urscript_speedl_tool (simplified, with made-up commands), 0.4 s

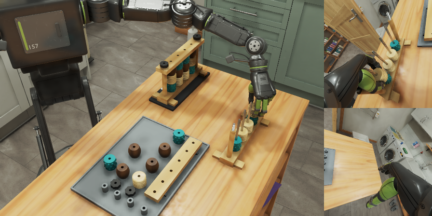R -440 597 609, 0 100 0, 34 0 -94, 96, tips 15 -12 123, 21 106 124, 4 106 125, -13 107 122, -28 104 102. L 314 846 950, -4 100 -1, -22 0 98, 36, tips 15 -19 124, 24 -70 126, 6 -71 125, -10 -43 56, -22 -42 51. Base. Camera 938, -1 66 75, 100 2 0

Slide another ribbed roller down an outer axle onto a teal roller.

right: speedl(in_tool([0.000, 0.000, 0.000, 0.00, 0.00, 0.00]), a=5)
right: rq_move(0)
right: set_thumb([0.000, 0.000, 0.000])
right: set_index([0.000, 0.000, 0.000])
right: set_middle([0.000, 0.000, 0.000])
right: set_ring([0.000, 0.000, 0.000])
right: set_little([0.000, 0.000, 0.000])
left: speedl(in_tool([0.001, 0.001, -0.036, 0.00, 0.00, 0.01]), a=5)
left: rq_move(76)
left: set_thumb([0.000, 0.043, 0.000])
left: set_index([0.000, -0.050, -0.002])
left: set_middle([0.000, -0.042, 0.000])
left: set_ring([0.000, 0.004, 0.010])
left: set_little([0.000, 0.004, 0.006])
set_base([0.000, 0.000, 0.000])
